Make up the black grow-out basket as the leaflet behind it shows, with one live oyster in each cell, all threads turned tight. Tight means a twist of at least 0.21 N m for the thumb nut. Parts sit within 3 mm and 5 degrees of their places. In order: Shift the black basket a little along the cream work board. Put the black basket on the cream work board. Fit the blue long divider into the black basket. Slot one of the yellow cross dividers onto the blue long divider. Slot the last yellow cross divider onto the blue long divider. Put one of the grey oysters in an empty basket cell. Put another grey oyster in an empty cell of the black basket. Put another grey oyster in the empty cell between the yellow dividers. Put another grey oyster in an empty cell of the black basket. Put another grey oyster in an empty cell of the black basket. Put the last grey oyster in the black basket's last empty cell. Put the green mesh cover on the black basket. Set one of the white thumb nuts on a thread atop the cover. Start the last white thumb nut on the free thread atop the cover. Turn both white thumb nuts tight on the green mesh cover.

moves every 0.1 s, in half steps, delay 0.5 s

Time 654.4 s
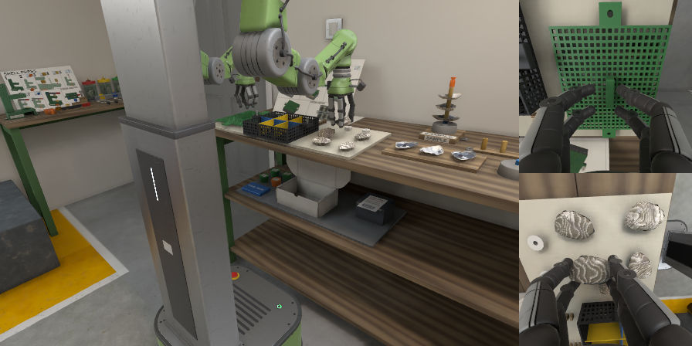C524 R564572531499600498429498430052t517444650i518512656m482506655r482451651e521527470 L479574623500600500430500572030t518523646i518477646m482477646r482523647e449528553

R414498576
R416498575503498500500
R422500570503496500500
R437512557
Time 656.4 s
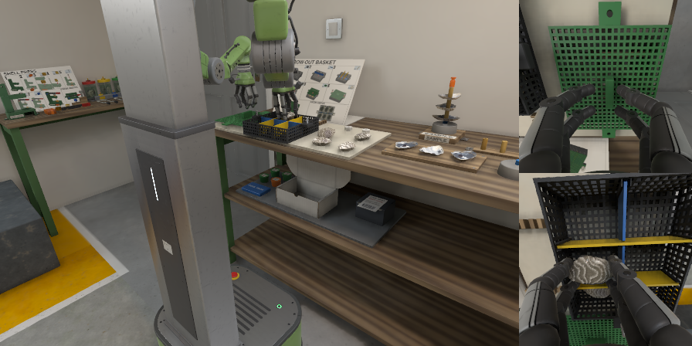C524 R519578573500600500430500429052t517444650i518512656m482506655r482451651e510526497 L479574623500600500430500572030t518523646i518477646m482477646r482523647e449528553

hold
hold
hold
Rt500496499r500497500
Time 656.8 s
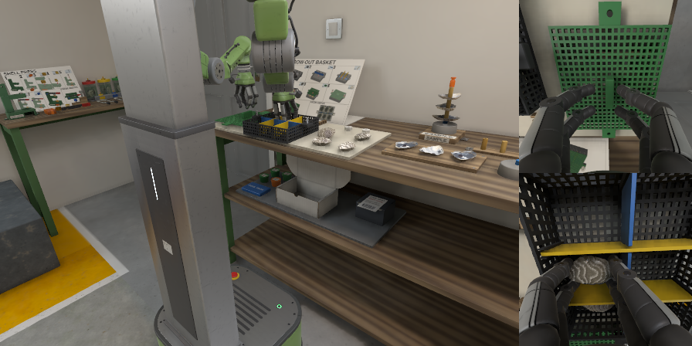C524 R519586572500600500430500429052t517444651i518512656m482506655r482451651e510529496 L479574623500600500430500572030t518523646i518477646m482477646r482523647e449528553

Rt501496499r500499499
Rt501496499r500499499
Rt501496499r500499499
Rt500496499
Rt499496499
Rt499496499r500499499
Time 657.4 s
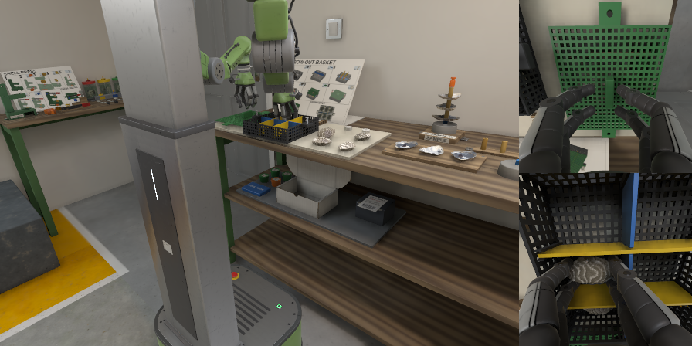C524 R519586573500600500430500429052t517443650i518512656m482506655r482450651e510530496 L479574623500600500430500572030t518523646i518477646m482477646r482523647e449528553

hold
Rt500496499
Rt500496499r500499500
hold
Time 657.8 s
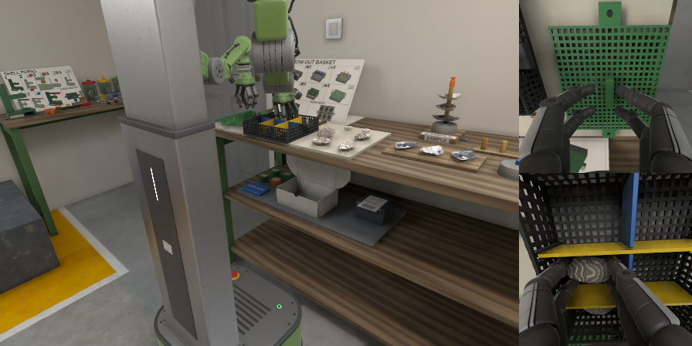C524 R519586573500600500430500429056t518438649i518510656m482506655r482448650e510530496 L479574623500600500430500572030t518523646i518477646m482477646r482523647e449528553

hold
Rt500497499
Rt500497499
Rt500497499
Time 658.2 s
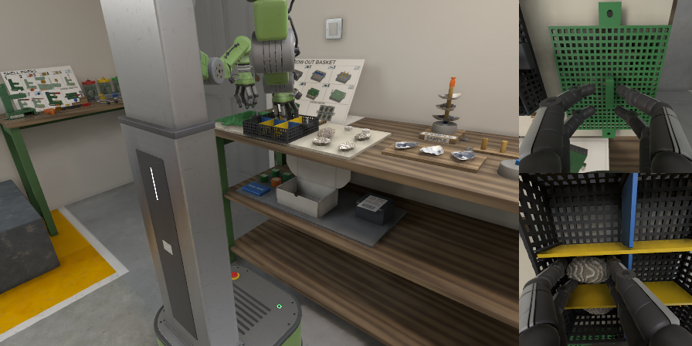C524 R519586572500600500430500429057t518436649i518509656m482506655r482447649e510530496 L479574623500600500430500572030t518523646i518477646m482477646r482523647e449528553

R500494497t500497499
R500480497
R500462497t500497499
R500442497t500497499
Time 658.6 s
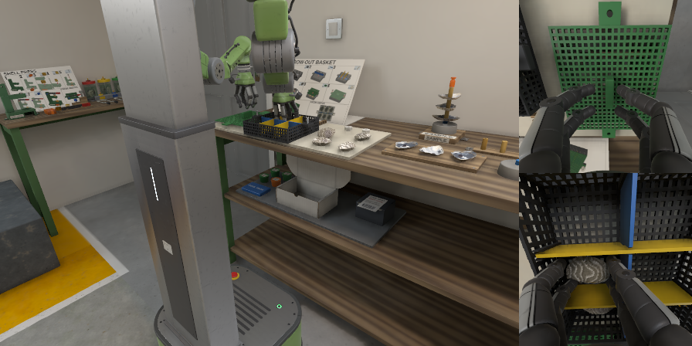C524 R519586572500600500430500429059t518434648i518509656m482506655r482446650e510530496 L479574623500600500430500572030t518523646i518477646m482477646r482523647e449528553

R503428490500504500500
R510422473500512500500t500497499
R520434449500526500500r500500499
R529464420498542501500r500500498
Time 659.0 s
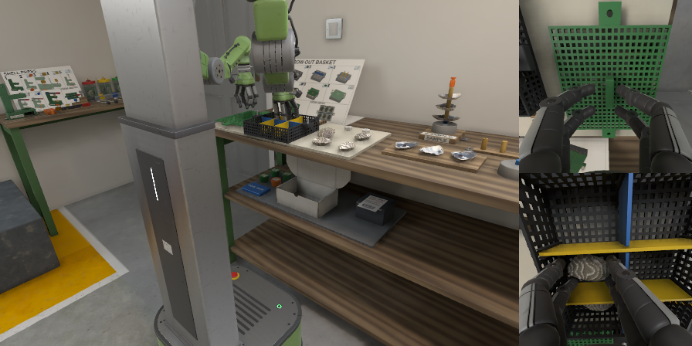C524 R519585572500600500430500429060t518433648i518509656m482506655r482446650e510529496 L479574623500600500430500572030t518523646i518477646m482477646r482523647e449528553

R538488402498552501500
R542500394497556500500r500499498
R542502394497556500500
R542502394497556500500
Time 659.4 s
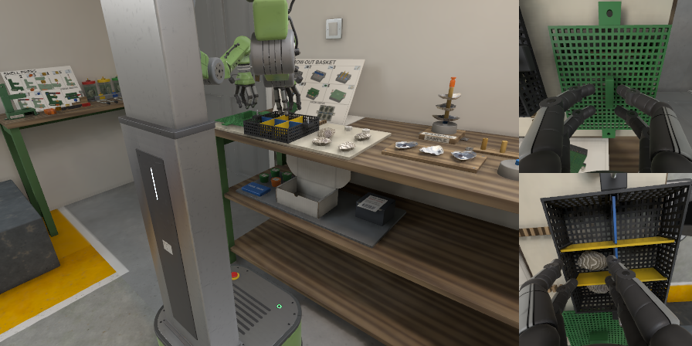C524 R520569569500600501426501433063t518430647i518509656m482506655r482446650e510525495 L479574623500600500430500572030t518523646i518477646m482477646r482523647e449528553

R542502397497556500500
R540502401498554501500
R535510411498546501500
R524526434496534501500
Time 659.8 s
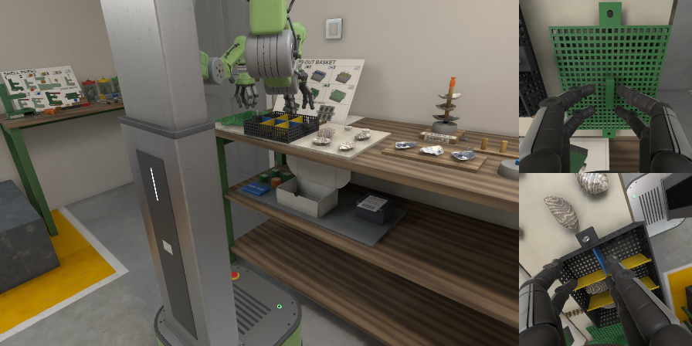C524 R528566549500600501406501465063t518430647i518509656m482506655r482446647e511528480 L479574623500600500430500572030t518523646i518477646m482477646r482523647e449528553

R515538460496520501500
R506536481497510500500
R501526494
R499512498500500500500
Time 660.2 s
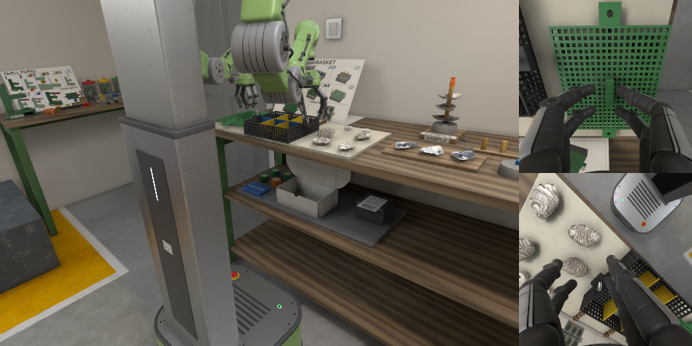C524 R537566529500600502400500504063t518430647i518509656m482506655r482446647e510531463 L479574623500600500430500572030t518523646i518477646m482477646r482523647e449528553

hold
hold
hold
Rt501497499r500493500
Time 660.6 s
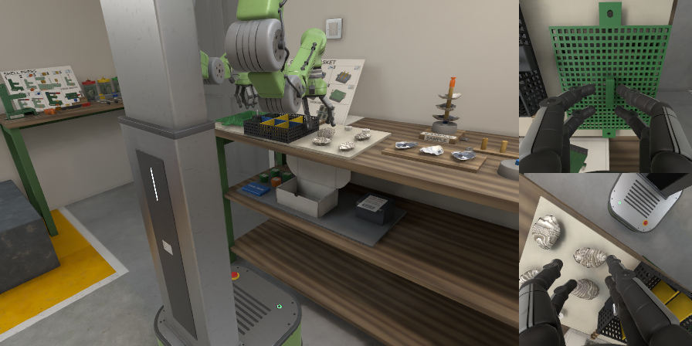C524 R540573521500600500401500517063t518430647i518509656m482506655r482446647e508536456 L479574623500600500430500572030t518523646i518477646m482477646r482523647e449528553

Rt501499500
Rr500493500
Rr500494500
Rt500501500r500494500
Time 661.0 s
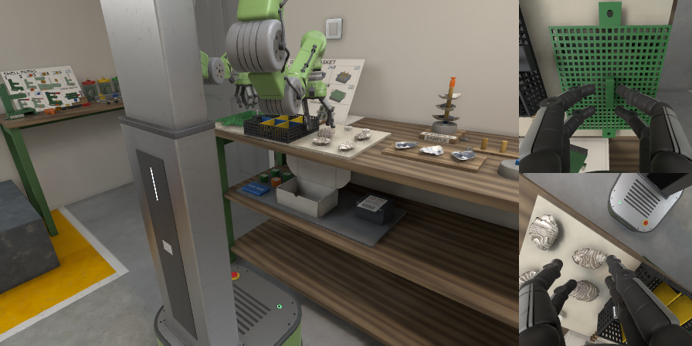C524 R540574521500600500401500517063t518430647i518509656m482506655r482446647e508537456 L479574623500600500430500572030t518523646i518477646m482477646r482523647e449528553

Rr500494500
Rr500496500
hold
Rr500499500
hold
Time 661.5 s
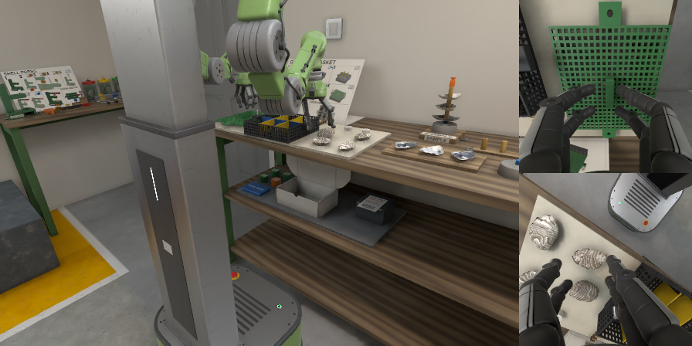C524 R540574522500600500401500517065t519429646i518509656m482506655r482438647e508537456 L479574623500600500430500572030t518523646i518477646m482477646r482523647e449528553

hold
R503514498501500504500t500499500
R505528497501502509500e503508500
R503542498503502510500t500499500e502510496
R503550498t500499500e499510496
R503546498502500503500t500498500
R503536498
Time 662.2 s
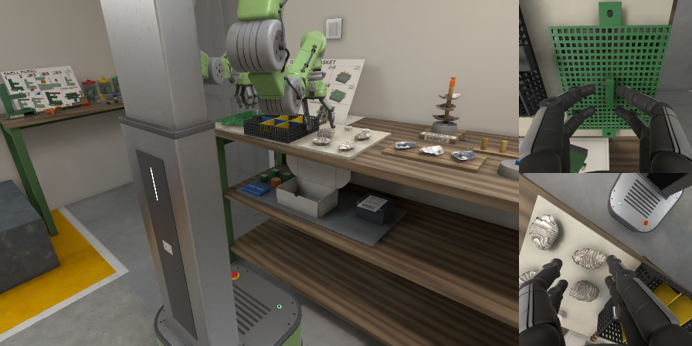C524 R540574521500600500401500517064t519430646i518510656m482506655r482431647e508537456 L479574623500600500430500572030t518523646i518477646m482477646r482523647e449528553

R508518497t500498499
R512506496
R509500496
hold
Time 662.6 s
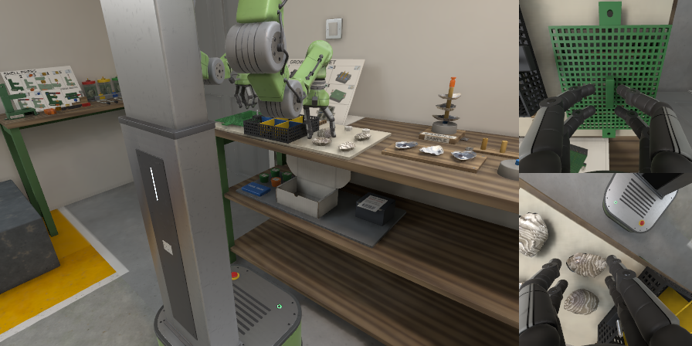C524 R541583521494600500402494517065t519428646i518510656m482506655r482431647e509539456 L479574623500600500430500572030t518523646i518477646m482477646r482523647e449528553

hold
hold
Rt500505502r500503501
hold
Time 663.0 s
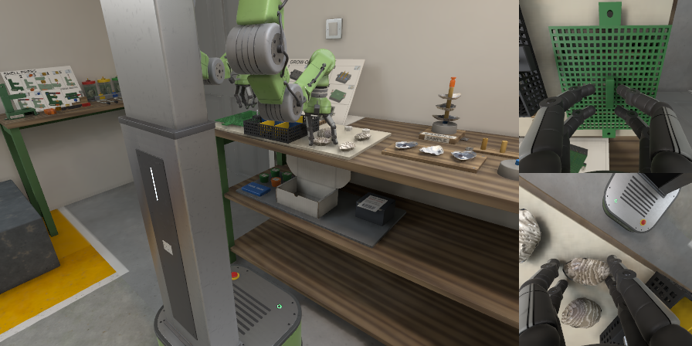C524 R542588521493600501402493517068t519426646i518510656m482506655r482431647e509541455 L479574623500600500430500572030t518523646i518477646m482477646r482523647e449528553

Rt500505502r500503501
Rt500505502r500503501
Rt500505502r500503501
Rt500505501r500503501
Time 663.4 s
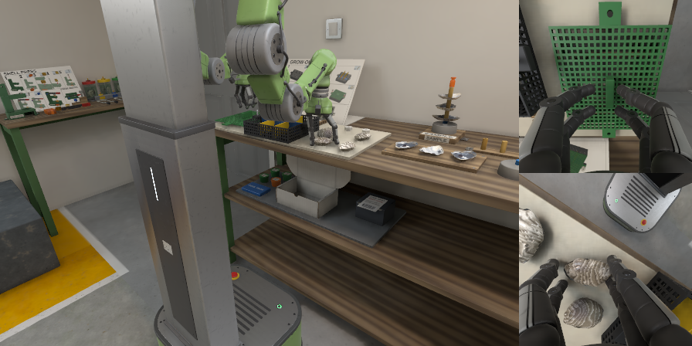C524 R543588521493600501402493517069t519426645i518510656m482506655r482431647e509541455 L479574623500600500430500572030t518523646i518477646m482477646r482523647e449528553

Rt500505501r500503501
Rt500505501r500503501
Rt500505501r500503501
Rt500505501r500503501
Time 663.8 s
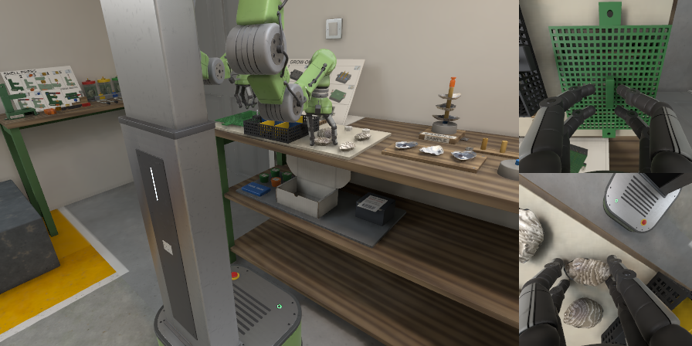C524 R543588521493600501402493517062t519432648i518510656m482506655r482434648e509541455 L479574623500600500430500572030t518523646i518477646m482477646r482523647e449528553

Rt500506501r500503501
Rt500506501r500503501
Rt499506501r500503501
Rt499506501i500501500r500503501
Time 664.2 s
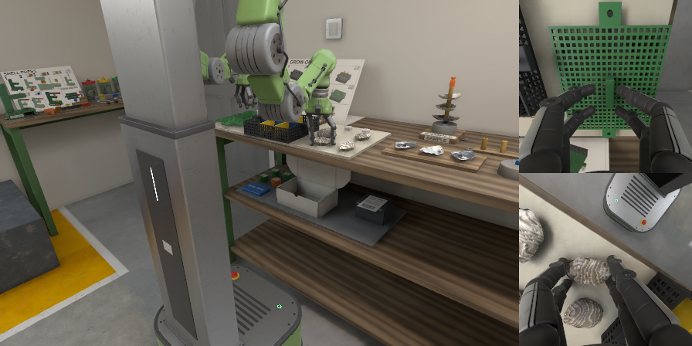C524 R543588521493600501402493517056t519438649i518510656m482506655r482437649e509541455 L479574623500600500430500572030t518523646i518477646m482477646r482523647e449528553

Rr500503501
Rm500497499r500503501
Rm500496499r500503501
hold
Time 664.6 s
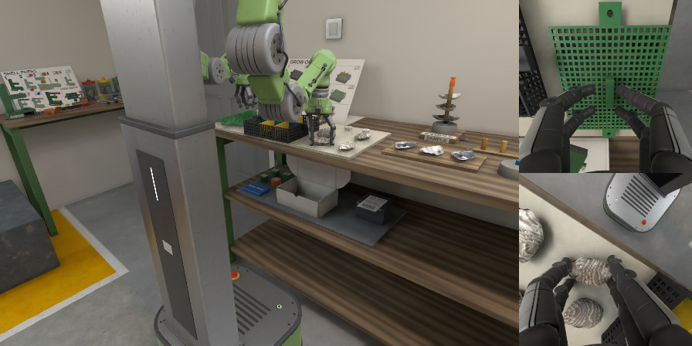C524 R543588521493600501402493517052t519443650i518511656m482508655r482441650e509541455 L479574623500600500430500572030t518523646i518477646m482477646r482523647e449528553

hold
R499482498499500498500
R499462498499500496500
R499438498499500496500
R496422501500498493500
R477416516500484493500
R456422534498468494500
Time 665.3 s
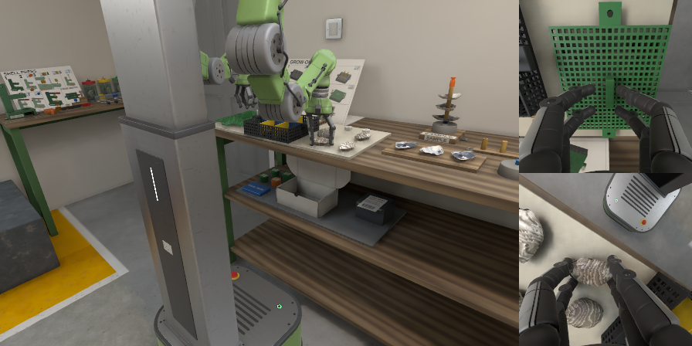C524 R543588521493600501402493517051t518444651i518511656m482508656r482446652e509541455 L479574623500600500430500572030t518523646i518477646m482477646r482523647e449528553

R432452556498452497500
R415482570499440498500
R408498575500434500500
R407500576501432502500
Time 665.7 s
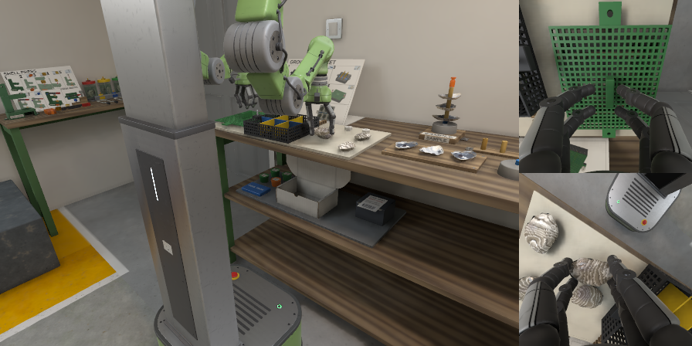C524 R543578521496600501402496517051t518444651i518511656m482509656r482446652e509536456 L479574623500600500430500572030t518523646i518477646m482477646r482523647e449528553

R410500574501432502500
R412500570502436503500
R427510557504448502500
R449522542503462500500
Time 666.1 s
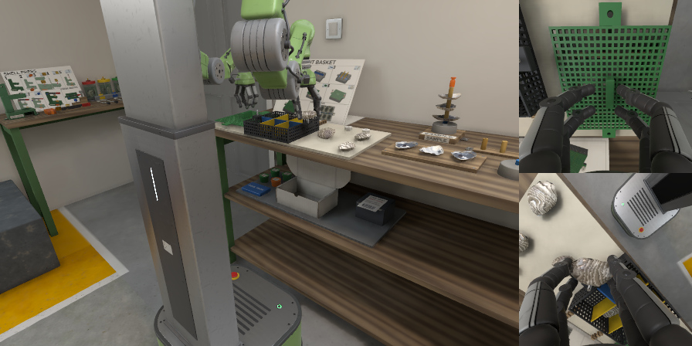C524 R532565530500600499400500490051t518444651i518511656m482508656r482446652e509528463 L479574623500600500430500572030t518523646i518477646m482477646r482523647e449528553

R473528521503480500500
R492528506
R500518497
hold
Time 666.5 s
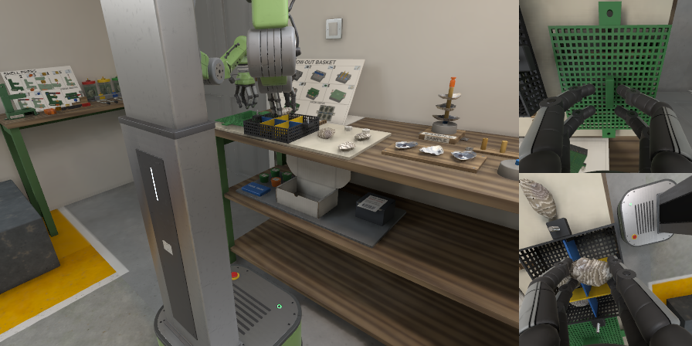C524 R510566548500600499420500440051t518444651i518511656m482509656r482446652e506526475 L479574623500600500430500572030t518523646i518477646m482477646r482523647e449528553

hold
Re502464496
Re500464497
Re500464497
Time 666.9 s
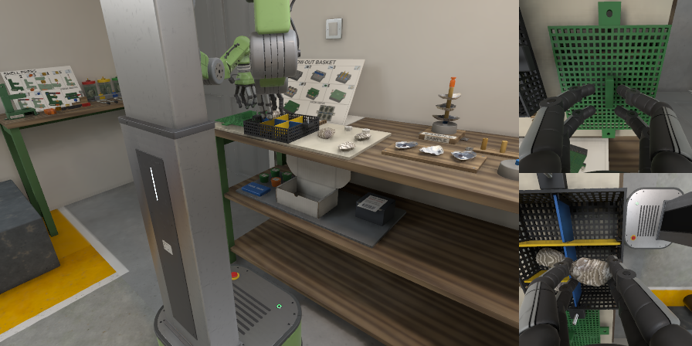C524 R503570554501600499432500426051t518444651i518511656m482509656r482446652e504528480 L479574623500600500430500572030t518523646i518477646m482477646r482523647e449528553

hold
hold
R500512497
R500526497
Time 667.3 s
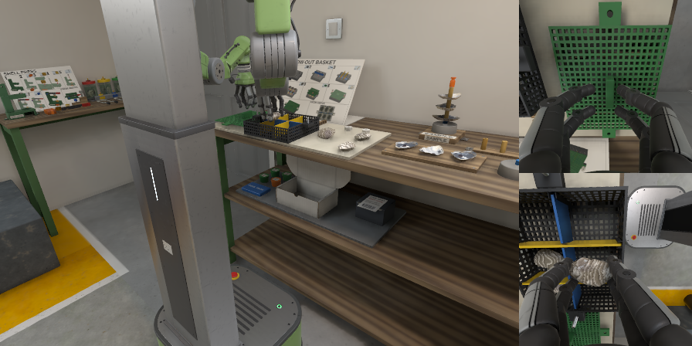C524 R503572554500600500432500427051t518444651i518511656m482509656r482446652e504529479 L479574623500600500430500572030t518523646i518477646m482477646r482523647e449528553

R499538498
R499544498
R499544496
R500536497
R500528497
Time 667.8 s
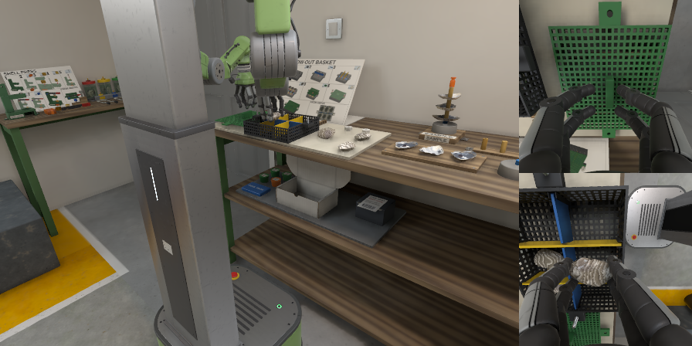C524 R503573554500600500432500427051t518444651i518511656m482509656r482446652e504529479 L479574623500600500430500572030t518523646i518477646m482477646r482523647e449528553

R500520497
hold
hold
Ri500499500m500497499r500503500
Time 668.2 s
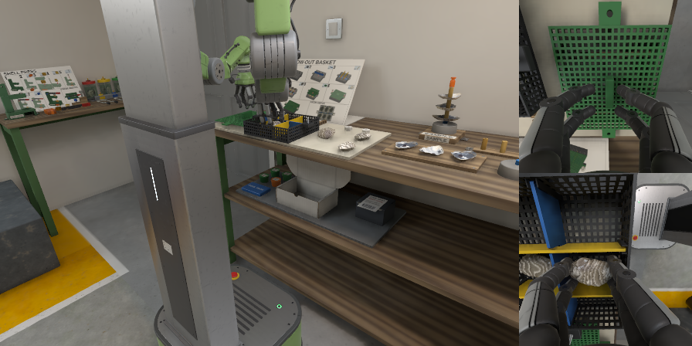C524 R503581554500600500432500427051t518444651i518511656m482509656r482446652e504534478 L479574623500600500430500572030t518523646i518477646m482477646r482523647e449528553

hold
Rt500495499i500501500m500501500r500499499
Rt500496499i500499500r500499499
Rt500496499m500499500
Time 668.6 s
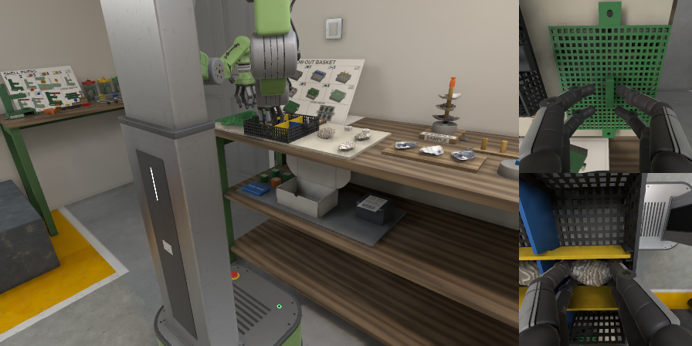C524 R503586554500600500432500427051t518444651i518511656m482508656r482446652e504536478 L479574623500600500430500572030t518523646i518477646m482477646r482523647e449528553

Rt500497499i500501500r500499499
Rm500499500
Rt500498499
R500500497t500498499r500499499
hold
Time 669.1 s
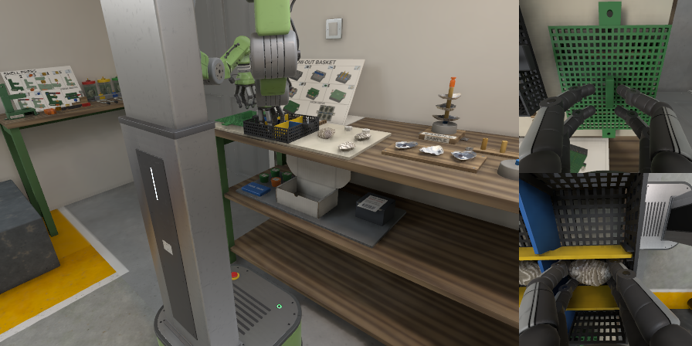C524 R503586554500600500432500427053t518440650i518509656m482508655r482447651e504536478 L479574623500600500430500572030t518523646i518477646m482477646r482523647e449528553

Rt501496499
Rr500499499
Rm500501500
Rt500496499
Rr500499499
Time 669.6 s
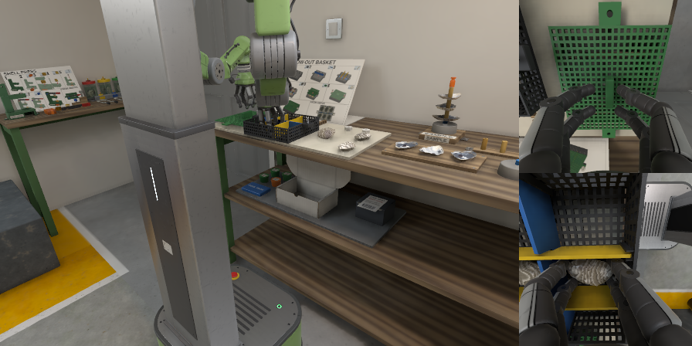C524 R503586554500600500432500427055t518439649i518509656m482508656r482446650e504536478 L479574623500600500430500572030t518523646i518477646m482477646r482523647e449528553

R500498497t499491497r500495498
R500488497t499487495
R499474498t499483493r500493497
R500458500t499480491r500491496
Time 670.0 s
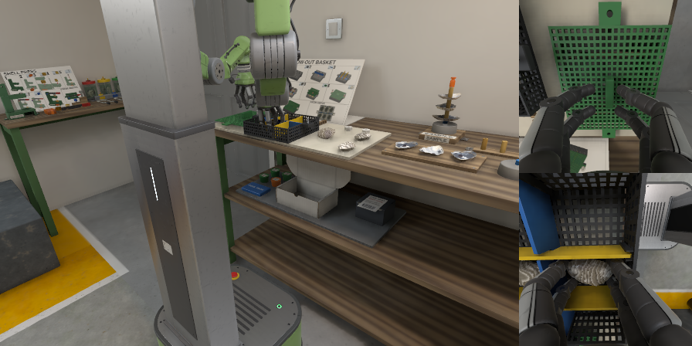C524 R503586554500600500432500427055t519438649i518509656m482508655r482446649e504536478 L479574623500600500430500572030t518523646i518477646m482477646r482523647e449528553

R502448499t500480491m500501500
R502446499t500483493i500506501m500502501r500499500
R499452498
R498466497r500505502
R500478497
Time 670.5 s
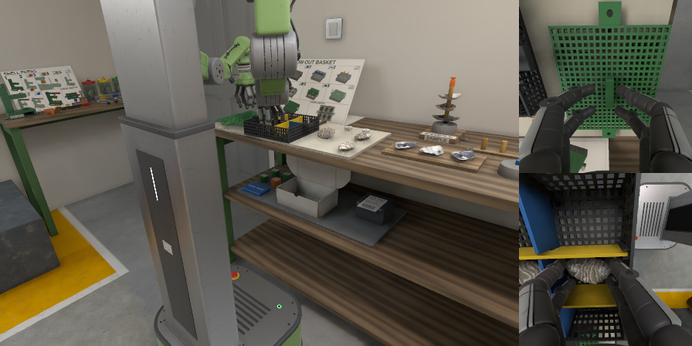C524 R503585554500600500432500427056t518436647i518508655m482507655r482443648e504535478 L479574623500600500430500572030t518523646i518477646m482477646r482523647e449528553

R500488497
Rr500501500
hold
hold
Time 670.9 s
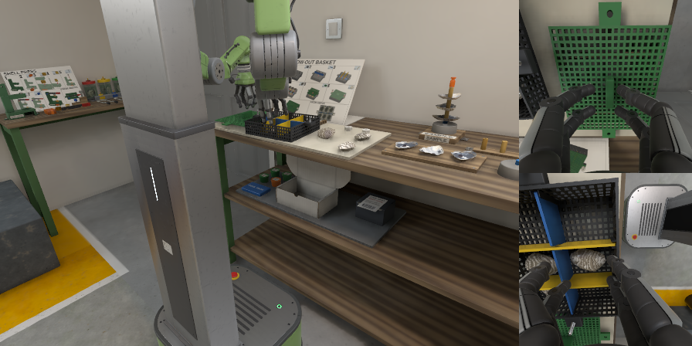C524 R503574554500600500432500427079t517416639i518511656m482509656r482437645e504530479 L479574623500600500430500572030t518523646i518477646m482477646r482523647e449528553

R500498497
hold
hold
R505482494
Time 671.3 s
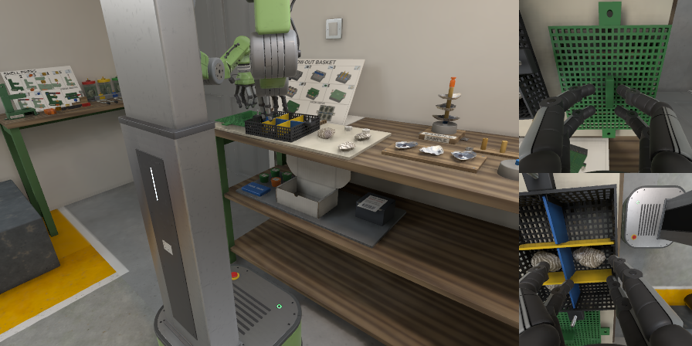C524 R503571554500600500432500427081t517415639i518512656m482509656r482441646e504529479 L479574623500600500430500572030t518523646i518477646m482477646r482523647e449528553

R515470490
R539474479500498500500
R567488467498496501500
R592494457500496500500
R603498451500496500500
R608500448500494500500
R608500448499494498500
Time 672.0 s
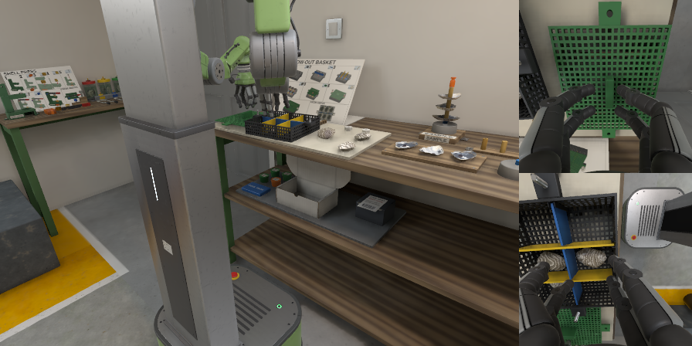C524 R505567553500600500432500427081t517415639i518512656m482509656r482441646e504527479 L479574623500600500430500572030t518523646i518477646m482477646r482523647e449528553

R609498450499494498500
R609500450499494498500
R611500448499494498500
R609500447500494497500
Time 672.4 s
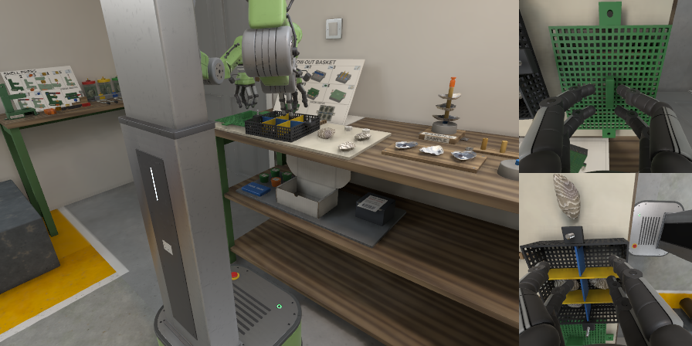C524 R525566544499600500435500424081t517415639i518512656m482509656r482441646e509526473 L479574623500600500430500572030t518523646i518477646m482477646r482523647e449528553

R606498449500494497500
R600502451499496498500
R581516462499496498500
R556532472
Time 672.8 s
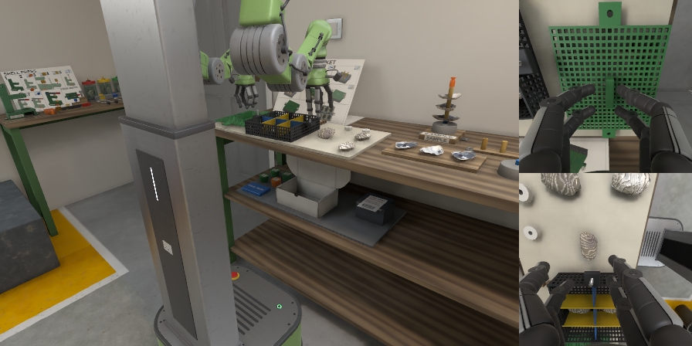C524 R548566534499600500438499422081t517415639i518512656m482509656r482441646e514525468 L479574623500600500430500572030t518523646i518477646m482477646r482523647e449528553

R531536485
R513528494
R500516497
hold
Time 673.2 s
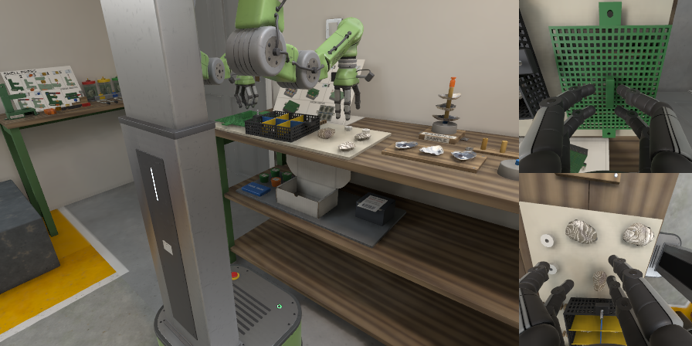C524 R570567523499600500441500419081t517415639i518512656m482509656r482441646e521523467 L479574623500600500430500572030t518523646i518477646m482477646r482523647e449528553

hold
hold
Rt501519508r500495500
hold
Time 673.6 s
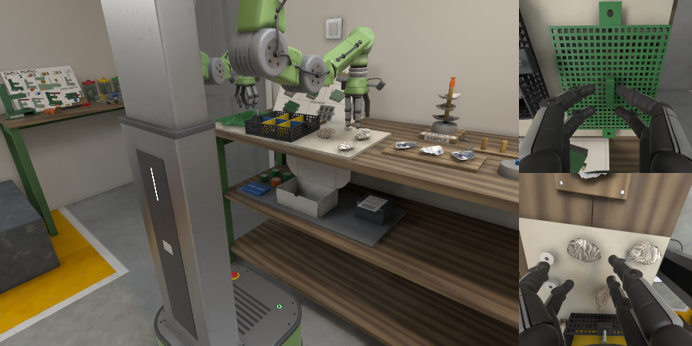C524 R577574521499600500442500419081t517415639i518512656m482509656r482441646e524526467 L479574623500600500430500572030t518523646i518477646m482477646r482523647e449528553

Rr500495500
R499498498r500497500
hold
hold
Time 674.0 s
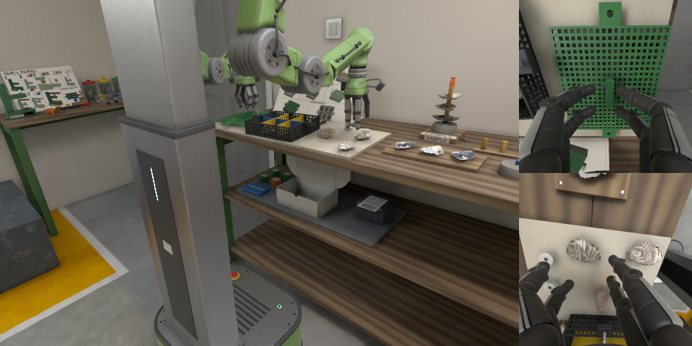C524 R576574521500600500442500419081t517416639i518512656m482509656r482441646e523526467 L479574623500600500430500572030t518523646i518477646m482477646r482523647e449528553

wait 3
R506498501500506500500
R511498502500516500500
R518500504500522500500
R522500504500526500500
R518498502502522499500
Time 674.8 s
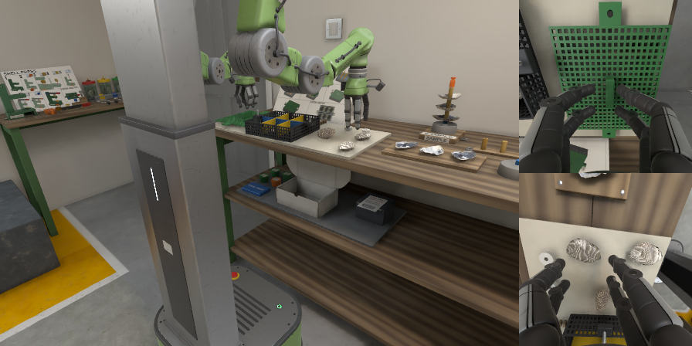C524 R576574521500600500442500419063t518434647i518512656m482509656r482435646e523526467 L479574623500600500430500572030t518523646i518477646m482477646r482523647e449528553

R511498502502516499500
hold
R502498499
hold
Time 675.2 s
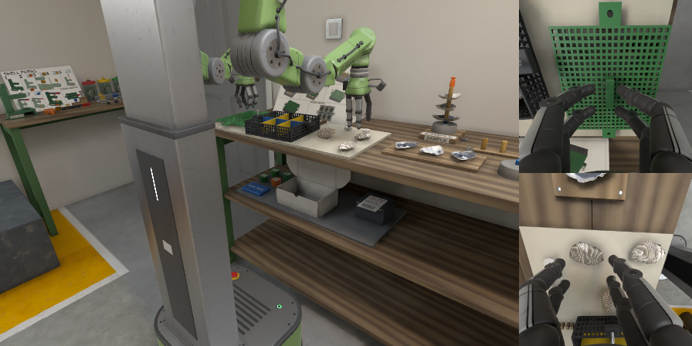C524 R578574521500600500436500423062t518434647i518512656m482509656r482435646e525526468 L479574623500600500430500572030t518523646i518477646m482477646r482523647e449528553

hold
R499514498498500504500t500499500
R498528501493500507500
R500544500493500507500t500499500
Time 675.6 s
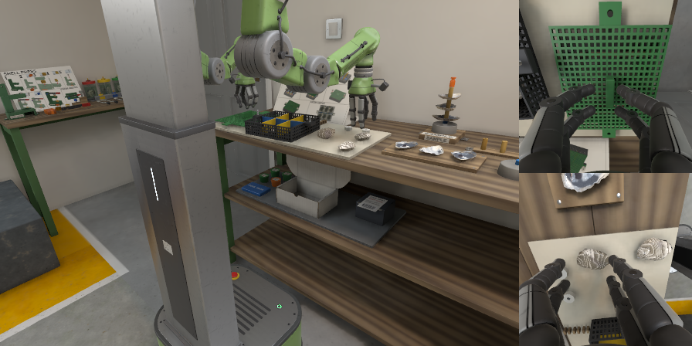C524 R582574523500600500425500433062t518434647i518512656m482509656r482435646e527526470 L479574623500600500430500572030t518523646i518477646m482477646r482523647e449528553

R500550500496500505500t500499500
R500546500t500499500
R501534502500500500500t500499500
R505520504t500499500
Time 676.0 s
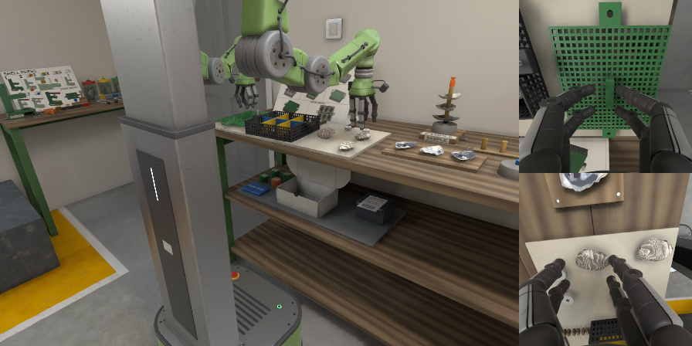C524 R582576522498600499425498433063t518433647i518512656m482509656r482435646e528526470 L479574623500600500430500572030t518523646i518477646m482477646r482523647e449528553

R509506506t500498500
R508500504
hold
hold
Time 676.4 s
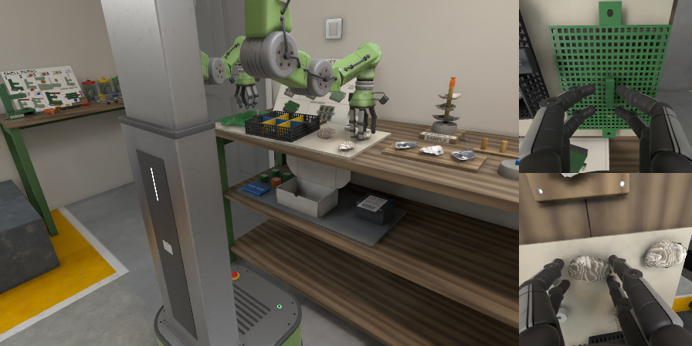C524 R582586523495600496426493434065t518432646i518512656m482509656r482435646e530529472 L479574623500600500430500572030t518523646i518477646m482477646r482523647e449528553

hold
Rt500505501r500503501
hold
Rt500505501r500503501
